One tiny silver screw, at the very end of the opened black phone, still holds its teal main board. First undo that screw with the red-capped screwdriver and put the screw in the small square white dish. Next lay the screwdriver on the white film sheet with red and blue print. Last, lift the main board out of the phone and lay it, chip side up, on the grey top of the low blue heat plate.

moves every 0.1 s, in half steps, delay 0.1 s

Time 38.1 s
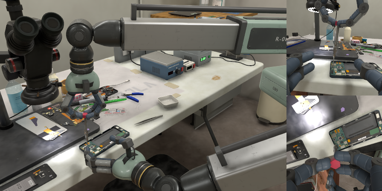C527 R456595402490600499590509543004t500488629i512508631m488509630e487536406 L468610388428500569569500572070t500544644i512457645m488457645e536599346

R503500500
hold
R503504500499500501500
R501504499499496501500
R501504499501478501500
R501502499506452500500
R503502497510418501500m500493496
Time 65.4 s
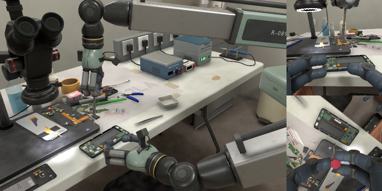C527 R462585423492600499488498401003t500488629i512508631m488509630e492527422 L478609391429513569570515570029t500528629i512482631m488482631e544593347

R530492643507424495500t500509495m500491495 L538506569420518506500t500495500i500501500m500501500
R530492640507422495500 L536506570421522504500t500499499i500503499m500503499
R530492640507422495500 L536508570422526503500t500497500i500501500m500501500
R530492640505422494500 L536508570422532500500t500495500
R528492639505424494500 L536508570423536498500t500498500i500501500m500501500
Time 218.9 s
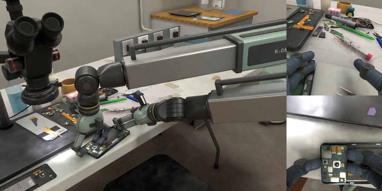C527 R457625405491599509556498583037t500471631i512526631m488525630e487562403 L481619439433545559564494577070t500544644i512457645m488457645e544584393

R499492501i500487494
Lm500495501
R500496500m500489496
hold
R500500500 L500500500500500500500
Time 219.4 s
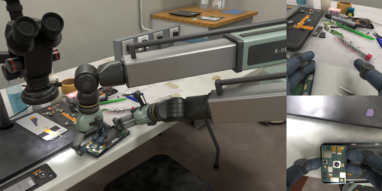C527 R457624405491599509556498583037t500471631i512526631m488525630e487561403 L481619439433545559564494577069t500544644i512457645m488457645e544584393

hold
hold
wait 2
R500500500503498500500
R499502499504498501500
R499504499507498501500 Lm500497500
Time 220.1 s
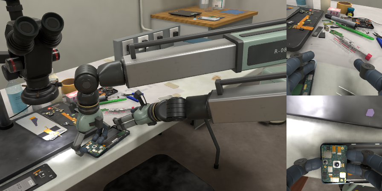C527 R457624405491599509556498583037t500471631i512526631m488525630e487561403 L482619439433545559564494577070t500544644i512457645m488456646e544584393

L499500499
R500502500
hold
Lm500498500
Rm500489497
hold
Rt500516491i500488494m500490497
Rt500512494i500491496m500493499 Lm500499500
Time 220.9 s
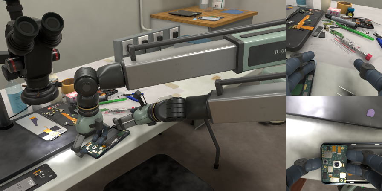C527 R457625405491599512556495583037t500471631i512526631m488525630e487562402 L482619439433545559564494577070t500544644i512457645m488456646e544584393

Rt500510495i500493497m500495500
Rt500508496i500494497m500497500
Rt500507497i500495498m500498500
Rt500506497i500496498
Rt500505497m500499500 Lm500499499
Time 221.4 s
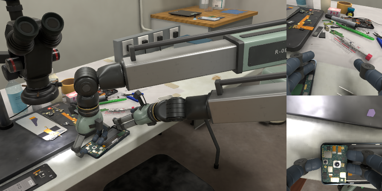C527 R457625405491599512556495583038t500471630i512527631m488526631e487562402 L481619439433545559564494577070t500544644i512457645m488456646e544584393

Ri500497498
Rt500504498
Rm500499500
Ri500497499
Rt500503499
Ri500498499 Lm500500501
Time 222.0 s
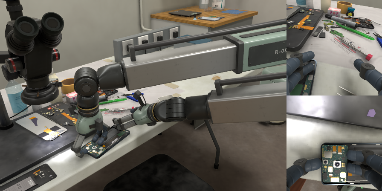C527 R456625405491599512555495583038t500471630i512527631m488526631e487562402 L481619439433545559564494577070t500544644i512457645m488456645e544584393

hold
Rm500499500
hold
hold
hold
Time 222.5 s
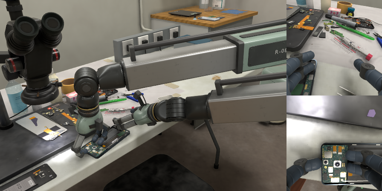C527 R456625405491599512555495583037t500472630i512525630m488526631e487562402 L481619439433545559564494577070t500544644i512457645m488457645e544584393

hold
Rm500499499
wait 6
Lm500500501
hold
hold
hold
Lm500500499
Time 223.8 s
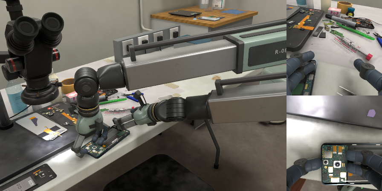C527 R456625405491599512555495583037t500472630i512525630m488526631e487562402 L481619439433545559563494577069t500544644i512457645m488457646e544584393

hold
hold
hold
Rt500502499
hold
hold
hold
Lm500500501
hold
hold
hold
hold
hold
hold
Rm500498499
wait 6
R500498500494500503500t500502500m500499500
R501496501489500503500
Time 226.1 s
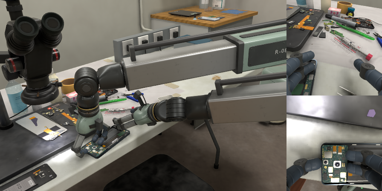C527 R456625405490599512555495583037t500472630i512525630m488526631e487562402 L481619439433545559564494577070t500544644i512457645m488457646e544584393

R501498501486500504500t500503500 Lm500500499
R501498501485500502500t500503499
R500500500486500501500
R500500500489500501500m500498500
R500500500t500503498
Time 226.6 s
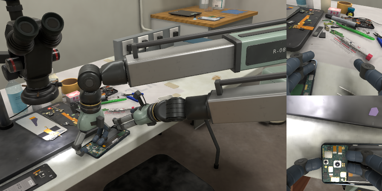C527 R457625405489599502555505583037t500472630i512525630m488526631e488562407 L481619439433545559564494577070t500544644i512457645m488457645e544584393

Rt500504498
Lm500500501
R500500500499500499500m500497499
hold
hold
R500500500497498503500t500505497
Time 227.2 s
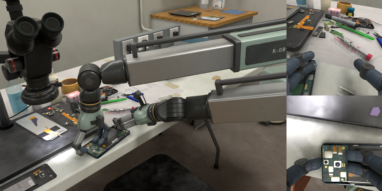C527 R456625405489599499555507583037t500472630i512525630m488527631e488562408 L481619439433545559564494577070t500544644i512457645m488457645e544584393

Lm500501500
R500500500496500504500m500496499
R500500500496500504500
Rt500501500i500501501
Rt500498502m500496500
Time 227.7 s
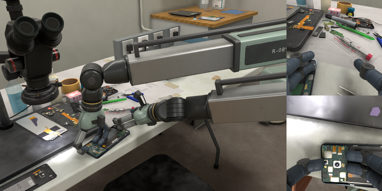C527 R457625405487599497555510583032t500477627i512525630m488526630e489562409 L481619439433545559564494577070t500544644i512457645m488457645e544584393

Rt500497502
hold
hold
R500502497500496500500t500497500i500504501m500499500
R500502494500492500500
R500502494501492499500t500498500i500505501
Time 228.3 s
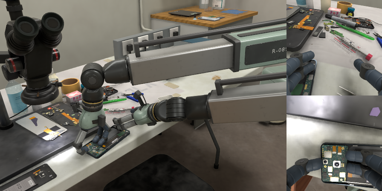C527 R457625405487599497553510584036t500473629i512525630m488526631e490562410 L481619439433545559564494577070t500544644i512457645m488457645e544584393

R500502497500494497500m500499500
R499502499498498496500m500499500
R499502499497500494500
R499504499497500494500m500499500
R500504500497500494500i500503502
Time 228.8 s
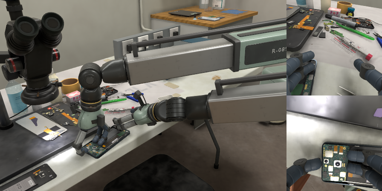C527 R457625404490599495551509585039t500471629i512527630m488527631e488562410 L481619439433545559564494577070t500544644i512457645m488457645e544584393

R500504500497500494500m500499500
R500506500497500494500
Ri500504503
hold
hold
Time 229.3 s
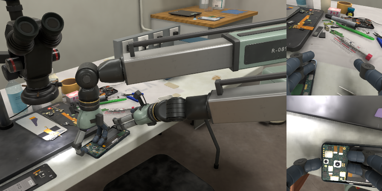C527 R457626404493600494551509585038t500471629i512527629m488527631e486562411 L481619439433545559564494577070t500544644i512457645m488457645e544584393

R500506500499498499500m500500499
Ri500504504
R503506500500496500500
R503506500501496499500i500505504m500501500
hold
Ri500506504
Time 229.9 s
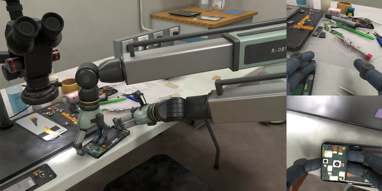C527 R457626404493600494550508586038t500471629i512526630m488527630e486562411 L481619439433545559564494577070t500544644i512457645m488457645e544584393

Lm500502500
hold
Ri500506505
Ri500507505
R500502500496498499500 Lm500501501
R500500500492496500500
R499498501487494499500
R497496503486494501500i500507504
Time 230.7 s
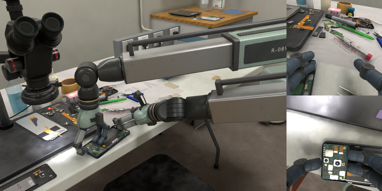C527 R457625404494599492548510587039t500471629i512527631m488527630e485562411 L482619439433545559564494577069t500544644i512457645m488458646e544584393

R496498504486494501500
R495498506485494502500
R496502504i500504501 Lm500500499
Ri500500499
R499504501497500500500i500499499
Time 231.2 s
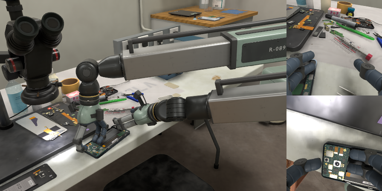C527 R456624405493598482545519588041t500471629i512532633m488527630e485562417 L481619439433545559564494577069t500544644i512457645m488458646e544584393

R499504501i500498499 Lm500499500
Ri500498499
Ri500497499
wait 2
R499500499t500497500i500501500m500503500
R499498499500500500500
R500500497508504500500
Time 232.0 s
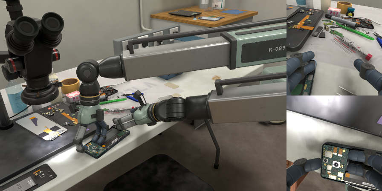C527 R456625405493598482545519587042t500470629i512529631m488528630e485562418 L481619439433545559564494577069t500544644i512457645m488457645e544584393

R501502496517510499500i500501500
R503504494523514499500 Lm500499500
R503504494521516500500
R503504497516512501500
R501504499 Lm500498500
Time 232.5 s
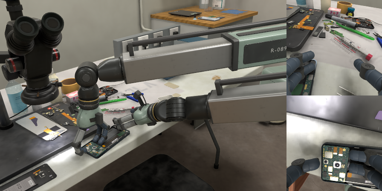C527 R456626405493600493551509585045t500469629i512530631m488530630e485562411 L481619439433545559564494577069t500544644i512457645m488458645e544584393

R501504499
Rt500506500i500495500m500496501
L500502500
Rt500506500i500495500m500496501
R500502500t500499500i500500499m500496501 L500504500
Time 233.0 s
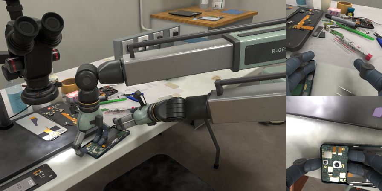C527 R456626405493600497554506584040t500471630i512528631m488527630e486562409 L481619439433545559564494577069t500544644i512457645m488457645e544584393

Rt500502499i500497499m500498500 L500506500
Rt500508496i500492497m500494498 L500508500
Rt500506498i500495499m500497499 L500510500
L500512500m500498501
Rm500497499
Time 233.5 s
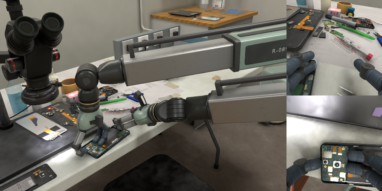C527 R457626405493600497554506584038t500471630i512527630m488526630e486562409 L481619439432545559564495577069t500544644i512457645m488458645e544584393

R500502500t500504498i500497500m500498500 Lm500497501
R500500500
R500500500503500500500 Lm500496501
hold
R500500500504500501500 L500512500
R500498500504500501500i500497499 Lm500495501
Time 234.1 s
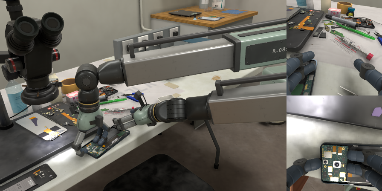C527 R457626405492600499554505584039t500471630i512527631m488526630e486562409 L481619439432544558564496577069t500544644i512457645m488458645e544584393

R500498500506500500500
R500498500506500500500
R500498500507500501500
R500498500509500502500 Lm500494501
R499498499510500501500t500505498i500496498
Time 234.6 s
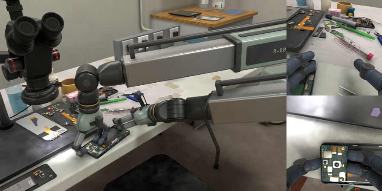C527 R457626405492600503554502584038t500471630i512527631m488526630e486562407 L481619439432544558564496577069t500544644i512457645m488458645e544584393

R499498499510500501500t500506498m500498499
R500498500510500501500 Lm500493501
R500498500511500502500
R500498500511500502500
R500498500511498502500
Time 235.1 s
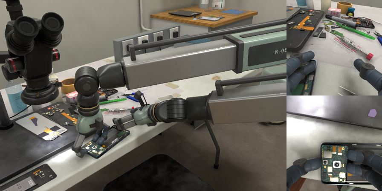C527 R457625405491599511554496584038t500471630i512527631m488526630e487562403 L481619439432544558564496577069t500544644i512457645m488458645e544584393

R500500500510498501500 Lm500492501
R500500500510500501500
Rm500498500
L500512500
Rt500504498i500497498m500499500 Lm500492501
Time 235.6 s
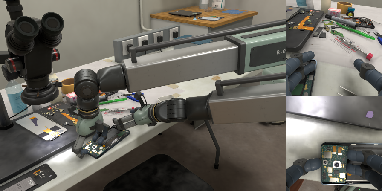C527 R457625405490598517554491584038t500471630i512527631m488526630e487562399 L481619439432544558564496577069t500544644i512457645m488458645e544584393

hold
Lm500491501
Rt500504499i500497499m500499501
hold
hold
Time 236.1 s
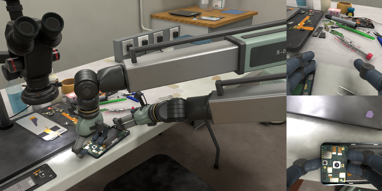C527 R457625405490598517554491584039t500471630i512527631m488526630e487563399 L482619439432544558564496577069t500544644i512457645m488457645e545584394

R499500501504500501500
R499500501506500503500 Lm500491501
R500500500509500502500
R500500500511500502500
R500498500511500502500
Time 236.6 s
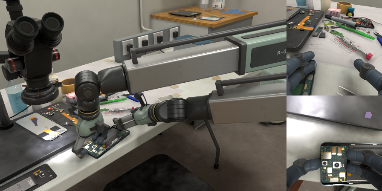C527 R457625405489597521554489583038t500470630i512527631m488525630e488563398 L482619439432544558564496577069t500544644i512457645m488457645e545584394

R500498500511500502500
R500500500509500502500
R500500500507500501500
Lm500490501
R499500501503500500500
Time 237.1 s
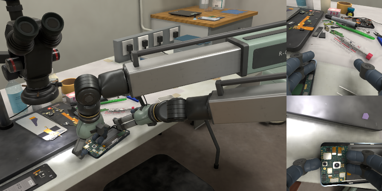C527 R457624405487595527554484582039t500470630i512527631m488525630e489563394 L482619439432544558564496577069t500544644i512457645m488457645e545584394

hold
hold
R499500501499500501500
R500500503497498503500 Lm500490500
R501498501494498503500
R501496501493498505500t500505498m500498499
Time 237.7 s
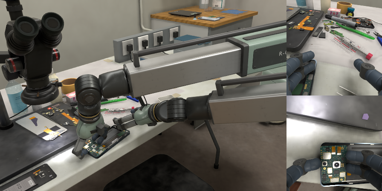C527 R457624405486595527554484583038t500470630i512526630m488525630e489563394 L482619439432544558564496577069t500544644i512457645m488457646e545584394

R500496503490498505500
R500494503492496506500t500507498i500497500m500496499
R500494503493498505500t500508497i500497499
R500494503494498503500t500509497i500497499m500495499
Rt500509496i500497499m500494498 Lm500489500
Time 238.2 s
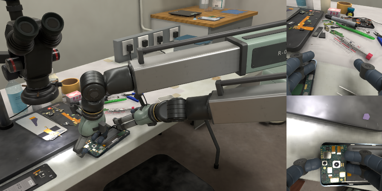C527 R457624405482596522553491584035t500471630i512522629m488525631e492562397 L482619439432544558564496577069t500544644i512457645m488457645e545584394

Rt500510496
Ri500497500
Rt500511495m500493497
Ri500498499m500492497
Rt500512495
R500500503i500499499
R500502500t500512494i500499499m500491496
R500504500t500513494i500498500m500490496
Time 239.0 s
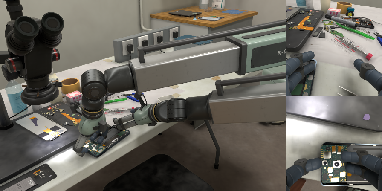C527 R457623405482596520553492585033t500472631i512518628m488525631e492562397 L482619439432544559564496577069t500544644i512457645m488457645e545584394

R500504500t500512494i500499500m500491496 Lm500488500
Rt500511495
R499500499t500510496i500501501m500492497
R499496499t500509496i500502501
R499494499m500493497
R500490500t500508496i500502500 Lm500489501
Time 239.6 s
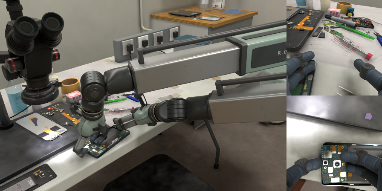C527 R456624404482596521553492585032t500473631i512517628m488526631e492563397 L482619439432544559564496577070t500544644i512457645m488457645e545584394

R499490501t500507496
R499488501
R499488501m500492497
R500488500t500508496m500491496
R500490500t500509496i500499500m500490496
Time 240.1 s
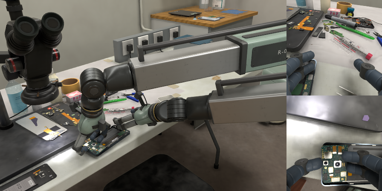C527 R456622404482596520553492585033t500473630i512519628m488526631e492561397 L482619439432544559564496577069t500544644i512457645m488457645e545584394

hold
Rt500511495i500497499m500488495
hold
hold
hold
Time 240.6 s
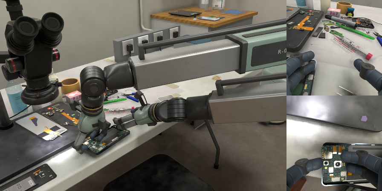C527 R457621404482596520553492584031t500473630i512517628m488527632e492560397 L482619439432544559564496577069t500544644i512457645m488457645e545584394

R497502500t500509496i500500501m500489496 Lm500488500
R499508501i500501501m500490496 L499512499
R500512500t500508497 L497508497504500493500
R500514500 L497502494507500490500
R501514501t500507497i500501500 L497496492508500488500
R501512501i500502501m500491497 L497488489508498488500m500488500
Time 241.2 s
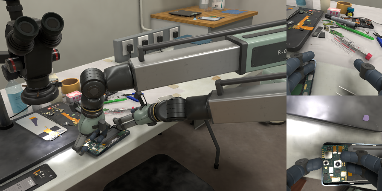C527 R456623404481596520553492585032t500473630i512517628m488526632e492561397 L482619439433545559564494577070t500544644i512457645m488457645e544584393

Rm500492497 L499484486507498490500
R500502500t500506497 L503484476504500493500m500503500
L507492463m500509500
L509498454m500510500
L508502456501500499500
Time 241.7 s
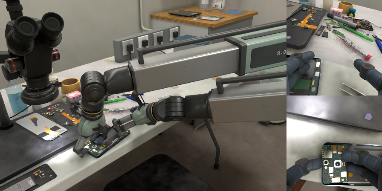C527 R456624405482596520553492585032t500473630i512519629m488526632e492563397 L482617435436547560563487577073t500544644i512457645m488450646e543581389

L507508468
L503512481m500502500
L502514491
L500510497
L501512499
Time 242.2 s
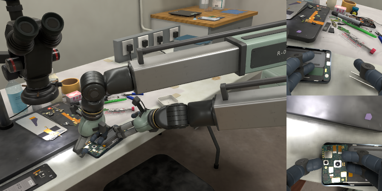C527 R456624405482596520553492585032t500473630i512519629m488526632e492563397 L483618429436547561563487577069t500544644i512457645m488457645e544582383

Rt500507497m500491496 L503514500
hold
L504514501m500498500
Lm500497500
hold
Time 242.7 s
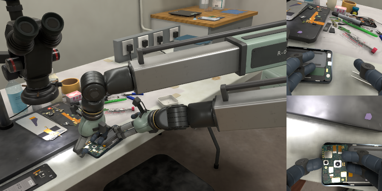C527 R456624405482596520553492585032t500473630i512519629m488526632e492563397 L483619428435546560563489577069t500544644i512457645m488459645e545583383

Ri500499499 Lm500497501
Lm500497501
Lm500496501
Rm500490496
hold
hold
Lm500495501
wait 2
Lm500495501
R500496500499500501500
hold
R500494500496498502500 Lm500494501
R500492500496498502500
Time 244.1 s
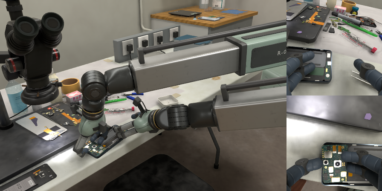C527 R456624405481596520553493585032t500473631i512518628m488526632e492563398 L483619428435546560563489577069t500544644i512457645m488458645e545583383

R500490500494498503500m500489496
R500492500 Lm500494501
R500492500496498502500
R500490500
R500490500496500502500
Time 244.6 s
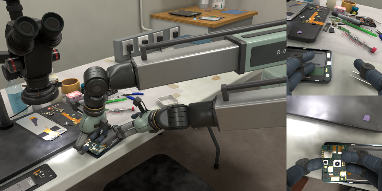C527 R457622405479596516552497586031t500474630i512518628m488526631e494561399 L483618428435546560563489577069t500544644i512457645m488458646e545583383

R500494500499500501500 Lm500493500
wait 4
R497500500
hold
hold
R499500499
hold
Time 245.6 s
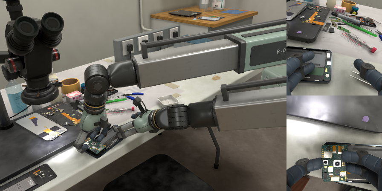C527 R456621405478596515552498586031t500474630i512518628m488526631e494560400 L483618429435546560563489577069t500544644i512457645m488457645e545583383

Lm500493500
hold
R500496500 Lm500492501
R500492500 L501512499
R500480500 L500510497
R503468500 L497508497
R504452501 L494506495
R507442501 L488506492
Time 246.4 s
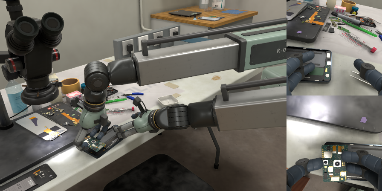C527 R457618405478596515552498586031t500474630i512518628m488526631e494558400 L483618428435546560563489576069t500544644i512457645m488457646e545583383

R507436501t500506498m500490495 L485506489
R507434501 L482506490m500492500
R509436502 L482506490
R510438509t500506498i500500501 L482504490
R517450529499502499500m500491496 L484498491m500491500
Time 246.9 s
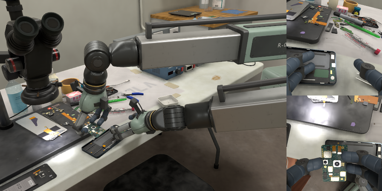C527 R458605405478596515551498586031t500474631i512518628m488526631e496546401 L480619427436547561563488577069t500544644i512457645m488458646e542583382

R527464559497504497500 L490486493
R539478589497506497500 L505474480501496499500
R547486609497506497500t500506498 L527468452500492500500m500498499
R552492619497506497500i500501500m500492497 L548470422500488500500m500505499
R552494622497506497500t500505498 L560474403500484500500m500507500
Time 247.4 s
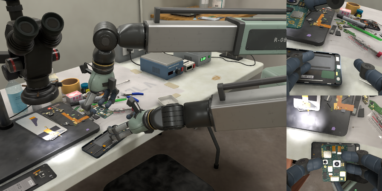C527 R465597419480597514554499584031t500474631i512518629m488525631e502539413 L480615423435547559561487578073t500544644i512457645m488450646e543580379

R552496622497506497500 L565476395500482500500
R552496622498506496500 L568478392500482500500
R552494622498508496500 L564478396500484500500
R552494622498508496500t500506498m500491497 L556480408500484500500
R550494623497508497500 L544484427500488500500
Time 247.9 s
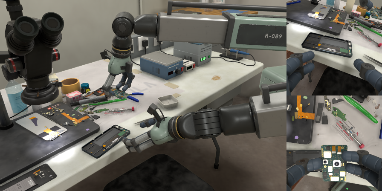C527 R476596446483598512558500582032t500474631i512519629m488525631e512538437 L494610400428547551551487585070t500544644i512457645m488457645e561574364

R550494623497506497500 L530490449500492500500
R550494621497506497500t500506497 L517494469500494500500
R550494621498506496500 L508496485
R550496621498508496500
R552496622498508496500
